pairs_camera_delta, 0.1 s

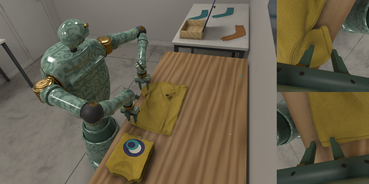R -39 179 1187, 13 74 66, 91 17 -38, 37. L 45 -29 1398, 13 74 66, -97 -5 26, 44. Base. Camera 947, -13 -74 -66

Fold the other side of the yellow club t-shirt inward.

R: position x=+0 y=+4 z=+4 grip=+1 | L: position x=+0 y=+4 z=+3 | base forward=+0 left=+0 turn_left=+0.0
